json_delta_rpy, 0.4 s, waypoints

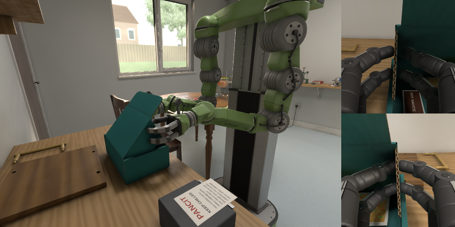R 602 -135 143, 100 4 -9, 4 -100 0, 0, tips 19 -8 142, 18 7 141, -18 8 142, -18 -6 141. L 592 87 140, 100 4 -9, 4 -100 0, 6, tips 19 10 143, 18 -12 144, -18 -13 144, -18 8 143. Base. Camera 785 536 352, -50 -82 -28, -85 53 -4

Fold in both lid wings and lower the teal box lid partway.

{"right": {"position": {"x": 0.4, "y": 0.6, "z": -2.9}, "rotation": {"roll": -0.3, "pitch": 0.3, "yaw": 0.0}, "thumb": {"thumb_x": -0.8, "thumb_y": 3.3, "thumb_z": -1.8}, "index": {"index_x": 0.0, "index_y": -11.0, "index_z": -5.6}, "middle": {"middle_x": 0.0, "middle_y": -11.0, "middle_z": -5.0}, "ring": {"ring_x": 0.0, "ring_y": 9.4, "ring_z": -4.6}}, "left": {"position": {"x": -64.1, "y": 0.9, "z": 17.0}, "rotation": {"roll": 5.6, "pitch": 8.3, "yaw": -3.0}, "grip": 0.19, "thumb": {"thumb_x": 0.0, "thumb_y": 9.0, "thumb_z": 3.0}, "index": {"index_x": 0.0, "index_y": -9.0, "index_z": 2.0}, "middle": {"middle_x": 0.0, "middle_y": -7.0, "middle_z": 2.0}, "ring": {"ring_x": 0.0, "ring_y": 12.2, "ring_z": 3.4}}, "base": {"forward": 0.1, "left": -0.2, "turn_left": 0.0}}
